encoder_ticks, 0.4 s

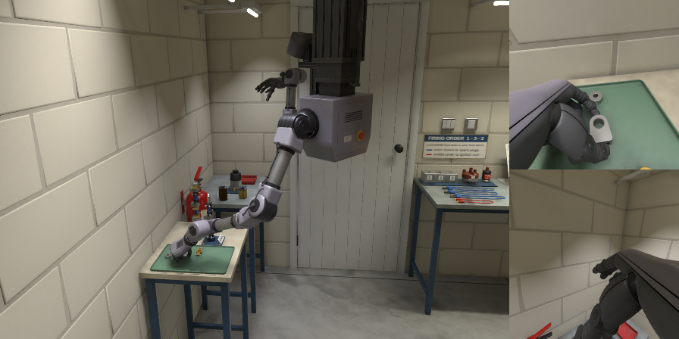R joints 61 -20 117 -5 -110 26, 579 -122 691, 45 50 -74, 89 -24 38, 96, tips 15 -12 123, 26 105 124, 5 106 125, -16 106 122, -40 102 103. L joints -6 30 70 22 -27 62, 438 538 20, 34 -34 -88, -58 -81 9, 27, tips 15 -17 125, 23 -74 126, 5 -43 74, -11 -40 66, -27 -38 59. Torso joints 681. Base. Camera -1016 1383 912, 71 -64 -28, -67 -74 -2
2741,1824,3380,1987,797,2349,96,15,-12,123,26,105,124,5,106,125,-16,106,122,-40,102,103,1985,2395,2840,2297,1743,2754,27,15,-17,125,23,-74,126,5,-43,74,-11,-40,66,-27,-38,59,681,0,0,2048

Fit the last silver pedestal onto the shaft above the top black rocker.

2741,1823,3380,1987,797,2349,96,15,-12,123,26,105,124,5,106,125,-16,106,122,-40,102,103,1976,2404,2860,2303,1734,2755,10,16,-30,122,22,-56,121,5,-43,71,-11,-40,63,-27,-38,56,681,0,0,2048
